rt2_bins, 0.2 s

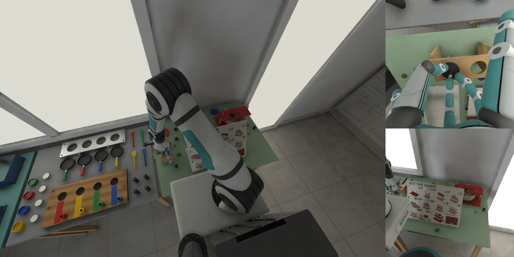R 459 236 919, 0 0 -100, 52 -86 0, 22, tips 0 -19 147, 113 -37 129, 11 15 147, -11 15 146, -113 -37 129. Base. Camera 11 169 1794, 54 -16 -83, -28 -96 0

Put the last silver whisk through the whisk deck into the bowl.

0 128 128 128 128 128 128 232 128 132 128 128 128 128 126 125 128 131 126 128 128 128 128 128 128 128
